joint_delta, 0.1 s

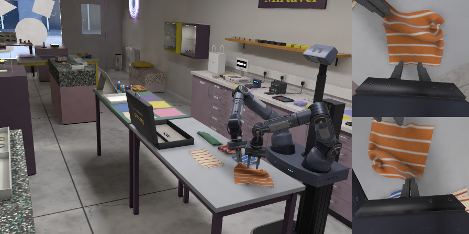R joints 18 47 43 97 -39 59 -30, 465 -78 921, -8 27 -96, 94 -30 -16, 2. L joints -1 42 28 93 -39 62 -82, 483 66 949, 1 -6 -100, -79 62 -4, 38. Torso joints 518. Base. Camera 1660 1432 1774, -43 -85 -30, -90 43 4

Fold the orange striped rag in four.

R500500500500501500500501 L477564474421484520509500 B500500500
